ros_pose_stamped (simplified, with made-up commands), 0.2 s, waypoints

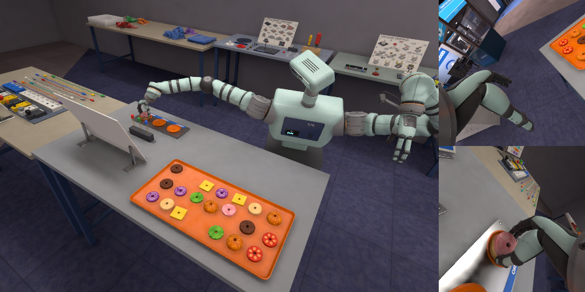R 130 -889 46, 0 -1 -100, -26 -97 1, 52, tips 14 7 105, 17 71 105, 3 71 105. L 483 241 331, 0 0 -100, -100 0 0, 81, tips 13 10 103, 18 -89 104, 3 -90 105. Base. Camera 1221 -133 782, -77 -20 -61, -28 96 4
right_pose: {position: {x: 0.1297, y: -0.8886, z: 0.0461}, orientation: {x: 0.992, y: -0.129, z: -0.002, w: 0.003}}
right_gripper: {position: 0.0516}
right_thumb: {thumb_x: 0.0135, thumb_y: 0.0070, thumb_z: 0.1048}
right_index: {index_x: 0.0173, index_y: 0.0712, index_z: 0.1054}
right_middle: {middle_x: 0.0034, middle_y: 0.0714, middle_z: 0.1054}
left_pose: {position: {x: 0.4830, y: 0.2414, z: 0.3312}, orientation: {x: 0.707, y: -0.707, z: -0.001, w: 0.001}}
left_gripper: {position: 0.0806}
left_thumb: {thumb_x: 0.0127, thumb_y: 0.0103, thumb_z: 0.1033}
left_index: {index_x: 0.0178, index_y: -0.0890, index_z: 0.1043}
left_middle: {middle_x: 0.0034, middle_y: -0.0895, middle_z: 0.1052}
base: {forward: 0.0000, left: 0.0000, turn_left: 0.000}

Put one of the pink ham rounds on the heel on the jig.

right_pose: {position: {x: 0.1301, y: -0.8890, z: 0.0421}, orientation: {x: 0.992, y: -0.129, z: -0.001, w: 0.002}}
right_gripper: {position: 0.0524}
right_thumb: {thumb_x: 0.0135, thumb_y: 0.0060, thumb_z: 0.1048}
right_index: {index_x: 0.0173, index_y: 0.0722, index_z: 0.1054}
right_middle: {middle_x: 0.0034, middle_y: 0.0724, middle_z: 0.1054}
left_pose: {position: {x: 0.4830, y: 0.2418, z: 0.3311}, orientation: {x: 0.707, y: -0.707, z: -0.001, w: 0.001}}
base: {forward: 0.0000, left: 0.0001, turn_left: 0.000}
